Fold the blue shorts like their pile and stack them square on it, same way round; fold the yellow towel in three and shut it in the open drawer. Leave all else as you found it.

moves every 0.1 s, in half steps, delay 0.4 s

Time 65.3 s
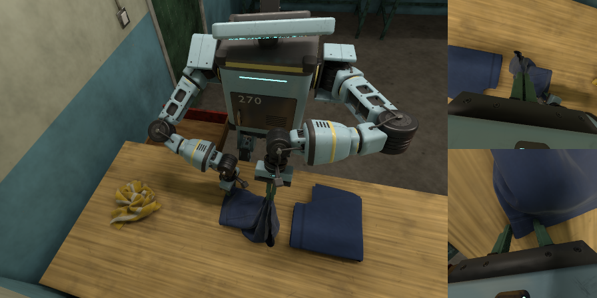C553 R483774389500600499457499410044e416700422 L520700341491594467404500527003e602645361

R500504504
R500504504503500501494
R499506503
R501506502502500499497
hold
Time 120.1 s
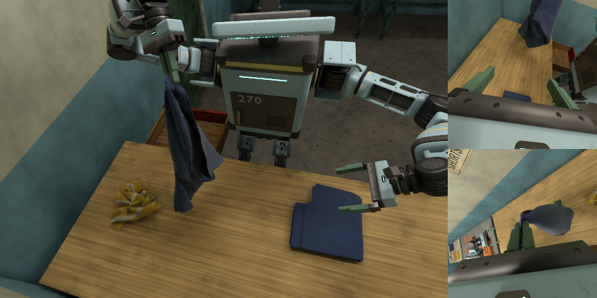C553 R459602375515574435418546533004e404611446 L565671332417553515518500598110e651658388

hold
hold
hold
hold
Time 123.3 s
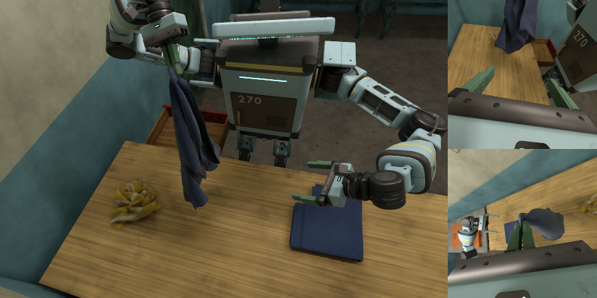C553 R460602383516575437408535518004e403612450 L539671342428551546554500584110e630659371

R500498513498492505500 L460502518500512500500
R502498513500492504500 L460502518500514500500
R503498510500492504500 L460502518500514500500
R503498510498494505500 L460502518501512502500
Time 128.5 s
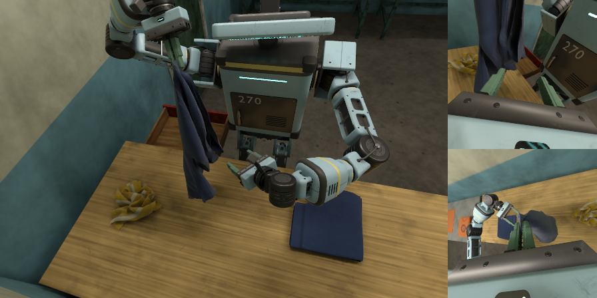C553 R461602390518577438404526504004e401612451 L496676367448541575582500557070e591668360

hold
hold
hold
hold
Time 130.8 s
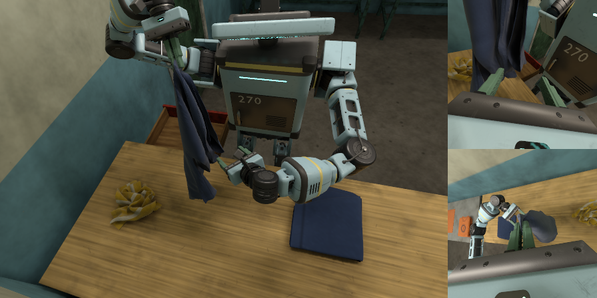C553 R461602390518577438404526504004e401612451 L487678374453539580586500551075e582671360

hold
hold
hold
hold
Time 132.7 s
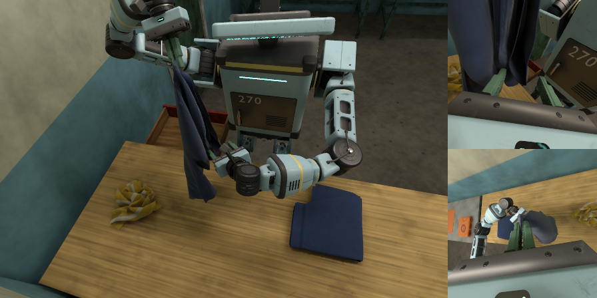C553 R461602390518577438404526504004e401612451 L479682384457537583589500546066e575673361

L499500498
hold
hold
L500500500500500500489
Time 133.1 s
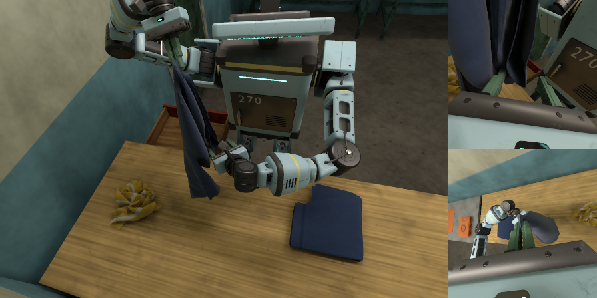C553 R461602390518577438404526504004e401612451 L478684387457537583589499546066e574675362

hold
hold
hold
L501500502500500500489
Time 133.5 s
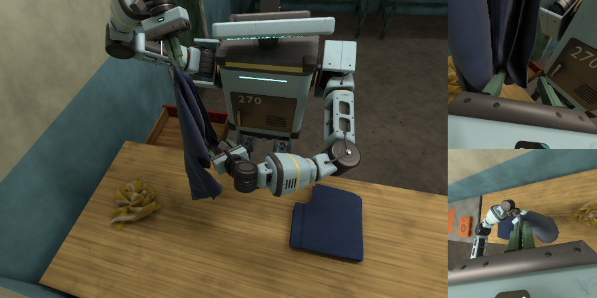C553 R461602390518577438404526504004e401612451 L477684387457537583589499546066e574675362

hold
hold
L500500500500500500489
hold
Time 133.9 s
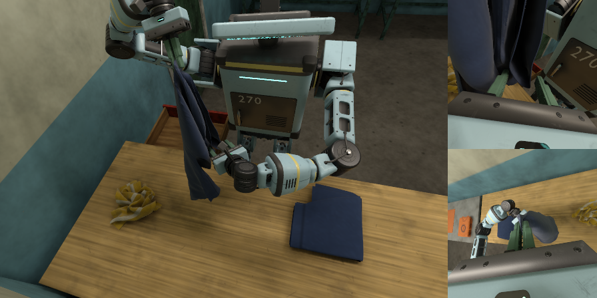C553 R461602390518577438404526504004e401612451 L477684387457537583589499546055e574675362

hold
hold
L500498500500500500490
hold
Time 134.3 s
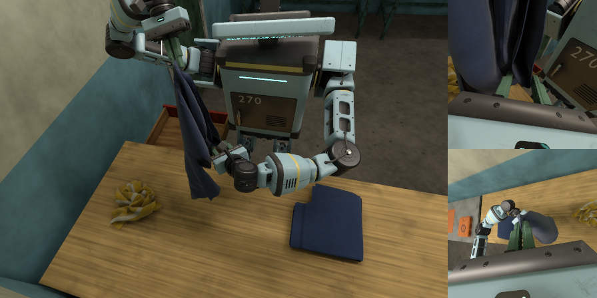C553 R461602390518577438404526504004e401612451 L478684387457537583589499546033e574675362

L500500500498500501497
hold
hold
L500500500500500500491
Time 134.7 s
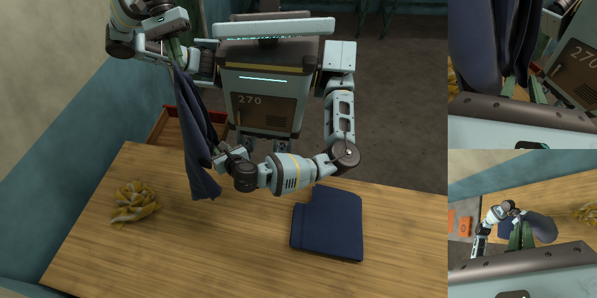C553 R461602390518577438404526504004e401612451 L477684387457537583589499546023e574675362

hold
L500500500500500500495
L500500500500500500494
hold
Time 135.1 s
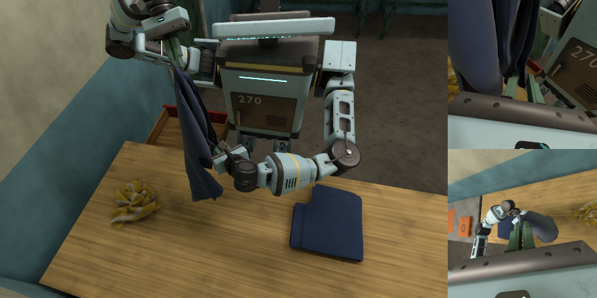C553 R461602390518577438404526504004e401612451 L477684387457537582589500546020e574675362

hold
hold
hold
hold
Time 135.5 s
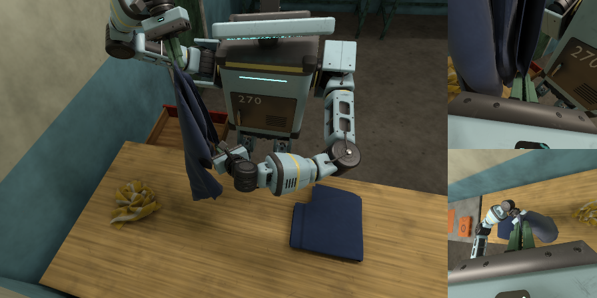C553 R461602390518577438404526504004e401612451 L477684387457537582589500546004e574675362

hold
hold
hold
hold
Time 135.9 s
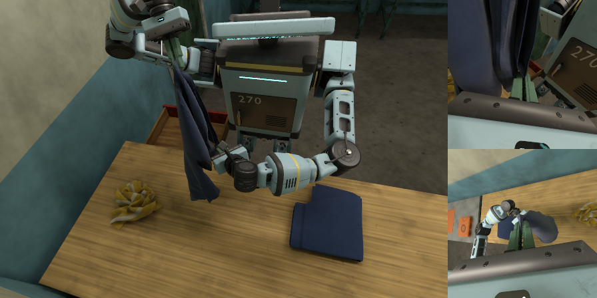C553 R461602390518577438404526504004e401612451 L477684387457537582589500546004e574675362

hold
hold
hold
hold
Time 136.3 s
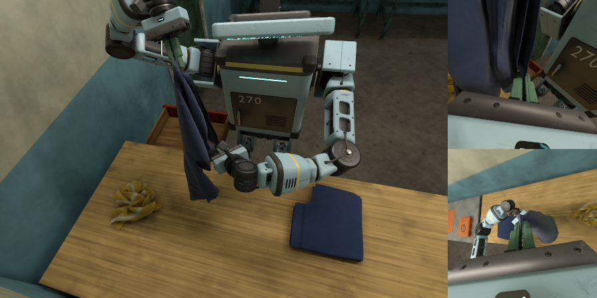C553 R461602390518577438404526504004e401612451 L477684387457537582589500546004e574675362

hold
hold
hold
hold
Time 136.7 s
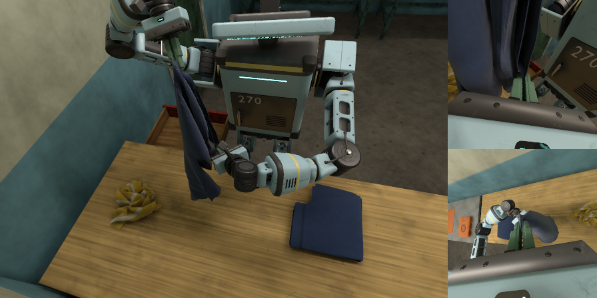C553 R461602390518577438404526504004e401612451 L477684387457537582589500546004e574675362

hold
hold
hold
hold
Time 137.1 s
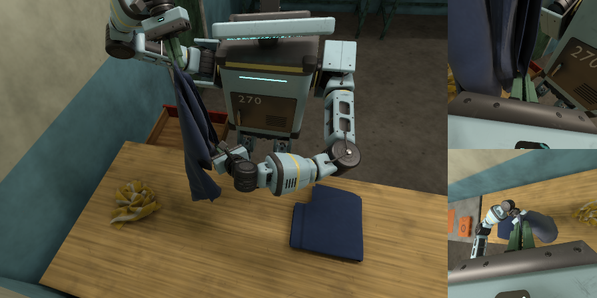C553 R461602390518577438404526504004e401612451 L477684387457537582589500546004e574675362

hold
hold
hold
hold
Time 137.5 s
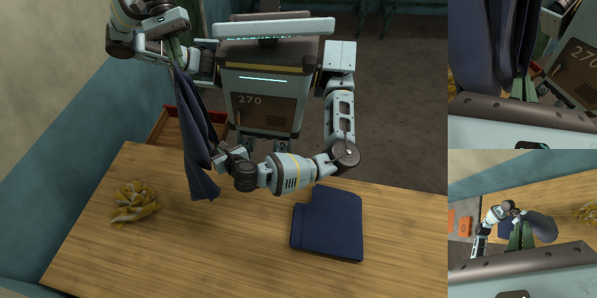C553 R461602390518577438404526504004e401612451 L477684387457537582589500546004e574675362

hold
hold
hold
hold
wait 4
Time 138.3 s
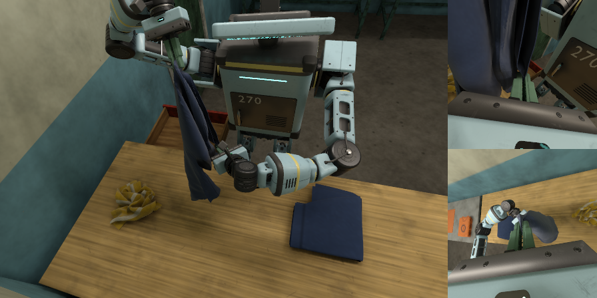C553 R461602390518577438404526504004e401612451 L477684387457537582589500546004e574675362

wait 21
Le496520505
Le495530507
R493498504502506495500 L510492497496494497500
R485498506506512490500 L523482493490490494500
R481500507507516487500 L531478491486486491500
R480502506509518486500 L532480493486486491500
R480500506509518486500 L529478492486488491500
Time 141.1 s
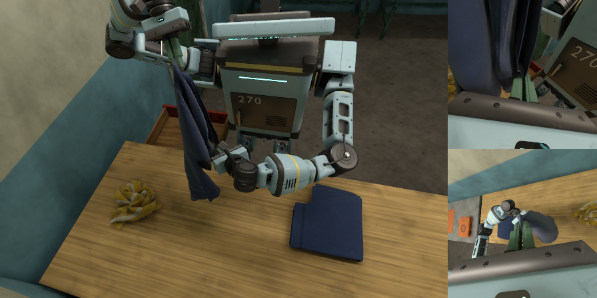C553 R461602390518577438404526505004e401612451 L478684387457538582588500547004e573678362

R479500504509518486500e496498513 L529478492486488491500
R480500506507518487500 L528474493486486491500
R483498506507518487500 L528472493486486491500
R483496506507518487500 L526466493486488491500
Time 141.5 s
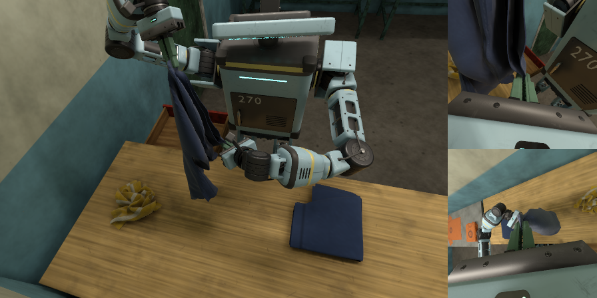C553 R456602391518579441408535519004e400613453 L484679385452548573583500555004e582673360

R484498504509520486500 L525468492486488491500
R484500504509520486500 L527468491486486491500
R484500504509518486500 L528466493486486491500
R485498506506518486500 L526464493486486491500
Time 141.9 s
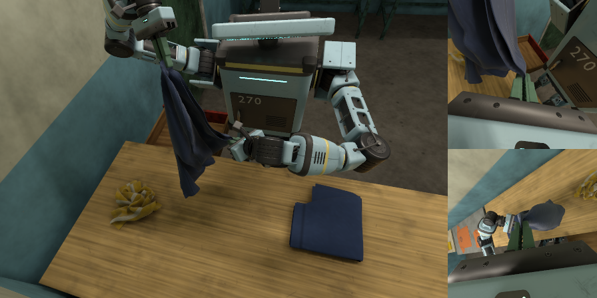C553 R452602392518580443416542533004e399613455 L490673383448559562577500564004e590665359

R485498506506518486500 L523464493486488491500e522448509
R485498506509518486500 L523462493486488491500
R487498505509518486500 L524462494486486491500
R487500502509518486500 L525464492486486489500
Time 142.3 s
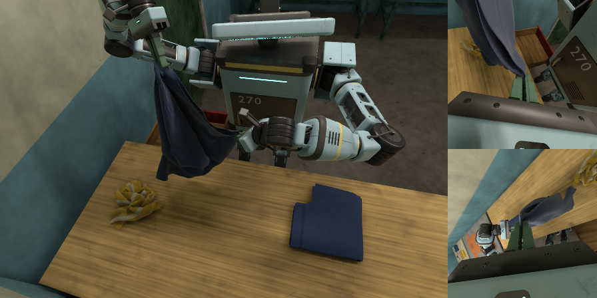C553 R448602393519582446428549549004e398614457 L497664381447570548569503572004e598653360

R486500503507518487500 L523462493486486491500
R487502505507518487500 L521462494486486491500
R488506504509518486500 L520464494486488491500
R490508503509518486500 L520462494486488491500
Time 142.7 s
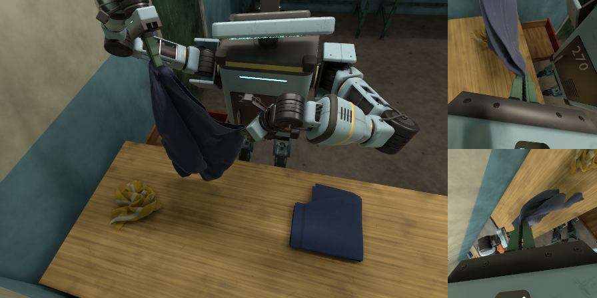C553 R445602394521583449440552560004e398614458 L501657380447577537563506578004e601645361

R492508502507518487500 L519462493486486491500
R493508504507518487500 L519464493486486491500
R491508505509518486500 L518466495486488491500e506454520
R492518502507516487500 L516476496486488491500e505462518
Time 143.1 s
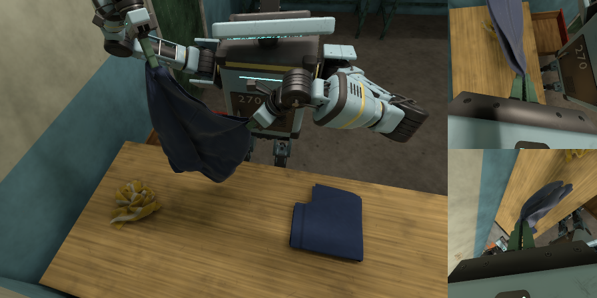C553 R443603395522584451454553571004e397615459 L506649378450584523555510583004e603636364

R495530503506514490500 L513488495487488493500e504476512
R498536501506514490500 L509498495488490495500e505482509
R497540499508514489500 L509502495490490494500
R498536501506512490500 L510500497490490494500
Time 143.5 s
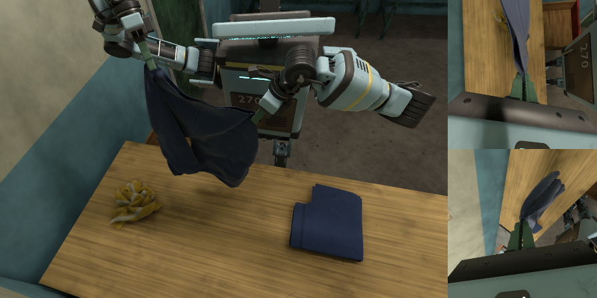C553 R441605395524585453470553580004e396617460 L510641377454589509547515587004e604626368

R496536502506512490500 L510500497490490494500
R496538502506514490500 L512498496490490494500
R496538502506514490500e489518519 L512498496489490492500
R498538501506514490500 L510500497489490492500
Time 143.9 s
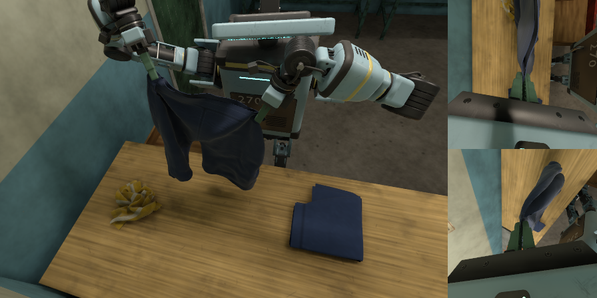C553 R440614395526585455483550585004e393622462 L512641376459591498541521589004e605621370

R500538500506514490500 L506500499490490494500
R500540500508514489500 L505502497490490494500
R502538499506514490500 L505498497488490495500
R502540499506514490500 L506498499488490495500
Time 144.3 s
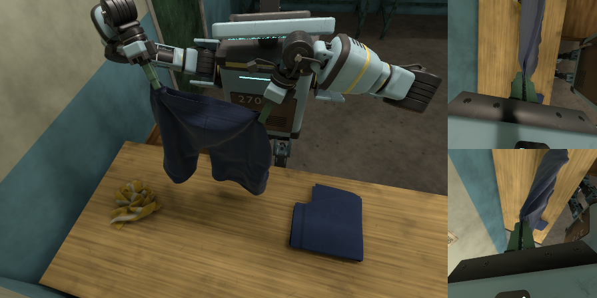C553 R440622396528585456495547588004e390627466 L515640375464593487535526590004e606618372

R501540502506512490500 L506500499490490494500
R501538502506512490500 L505500497489490492500
R502538499506514490500 L505498497490490494500
R500526500504510494500 L504498500494494496500
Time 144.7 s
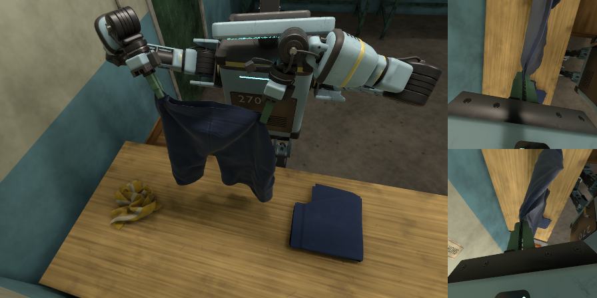C553 R440631396530585457508543590004e388631468 L516641375470593477530532590004e605614374

hold
hold
hold
hold
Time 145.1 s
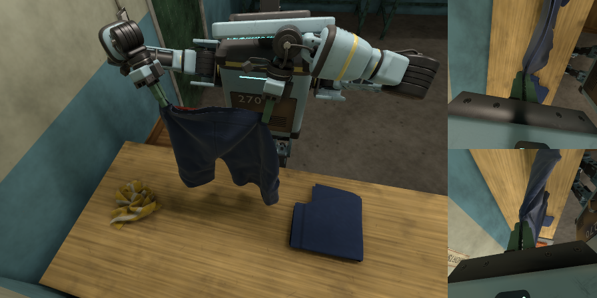C553 R440640396532585458520538590004e386636471 L517640374476592469525537590004e603611376

hold
hold
hold
hold
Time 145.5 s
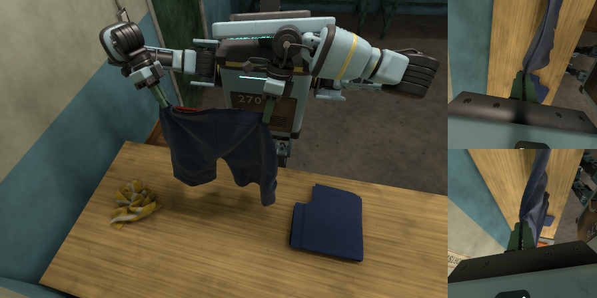C553 R440640396532585457521538590004e386637472 L517641374477592468525537590004e603610376

hold
hold
hold
hold
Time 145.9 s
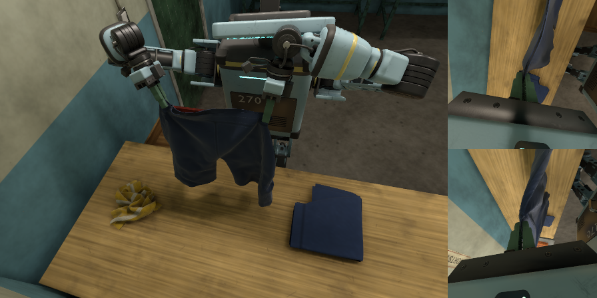C553 R440640396532585457521538590004e386637472 L517641374477592468525537590004e603610376

hold
hold
hold
hold
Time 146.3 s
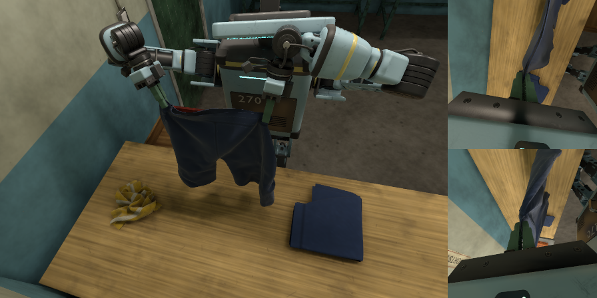C553 R440640396532585457521538590004e386637472 L517641374477592468525537590004e603610376

hold
hold
hold
hold
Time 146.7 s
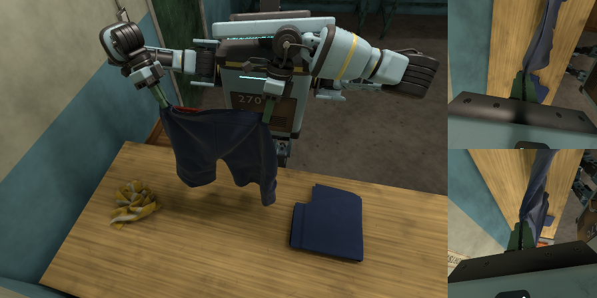C553 R440640396532585457521538590004e386637472 L517641374477592468525537590004e603610376

hold
B496501500
B485502500
B471504500
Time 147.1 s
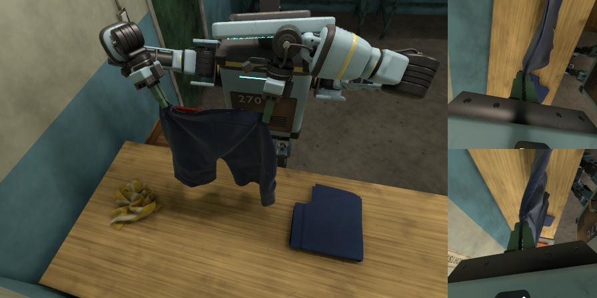C553 R440640396532585457521538590004e386637472 L517641374477592468525537590004e603610376

R505496511500500500500 B459506501
B449507501
R504498507 B442508501
B441508500
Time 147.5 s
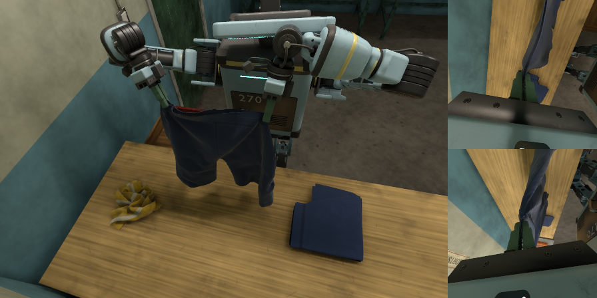C553 R441641398532585458521537591004e387637474 L518641377477592469525536590004e604610379

B443508500
B449507501
B458505501
L499500494 B470504500
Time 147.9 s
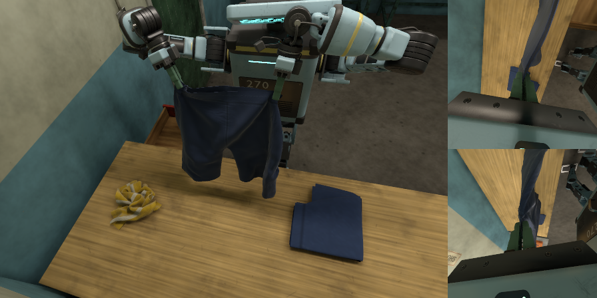C553 R451640421532585458520537591004e395637493 L528640400477592468524537590004e612610399

B484502500
hold
hold
hold
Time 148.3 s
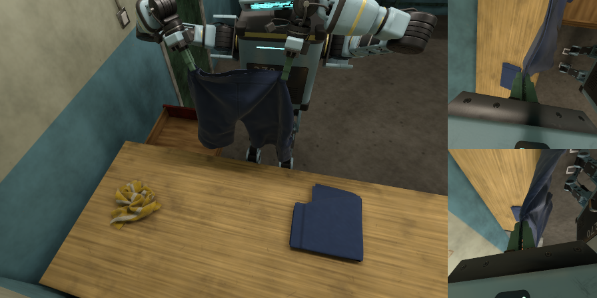C553 R460640442532585458520538590004e404637515 L537640421477592468524537589004e621610420

hold
hold
hold
hold
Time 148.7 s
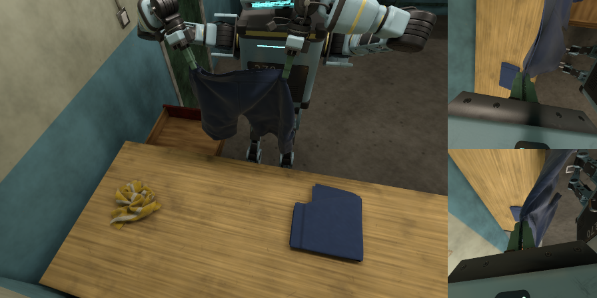C553 R460641442533585458520537591004e406637518 L537641421477592468524537590004e623610424

hold
hold
hold
L501500502
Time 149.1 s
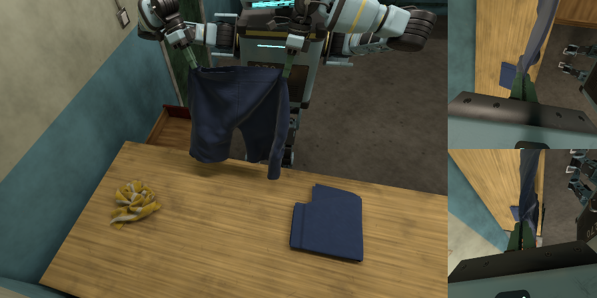C553 R461640443532585458520537591004e406637518 L538640422477592468524537590004e623610424

hold
hold
hold
hold
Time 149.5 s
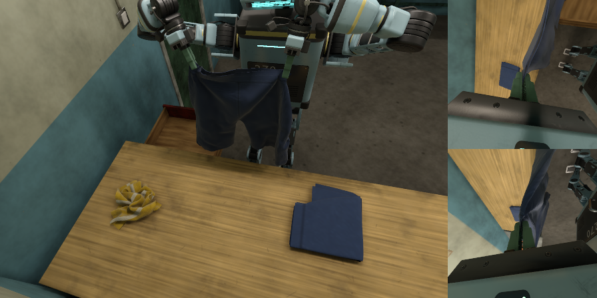C553 R461640443532585458520537591004e406637518 L538640422477592468524537590004e623610424

hold
hold
hold
hold
